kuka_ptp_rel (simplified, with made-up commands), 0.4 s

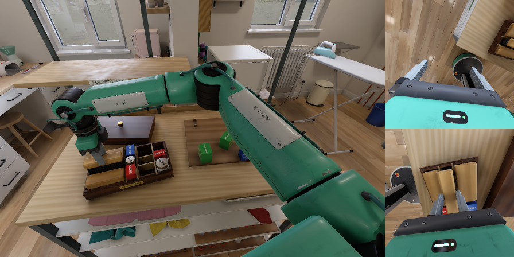R joints 100 0 -100 76 -78 82 -11, 592 118 113, 0 0 -100, 100 -8 0, 32. L joints 139 68 -123 103 109 -99 32, 513 439 267, 0 0 -100, 0 -100 0, 110. Torso joints 618. Base. Head -23 39. Camera 135 -30 540, 71 -30 -63, -38 -92 0

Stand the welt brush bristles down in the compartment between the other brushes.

R: PTP_REL {A1 -1.07, A2 0.04, A3 0.04, A4 -0.60, A5 0.01, A6 -0.66, A7 -1.12}
R: GRIP(23.5)
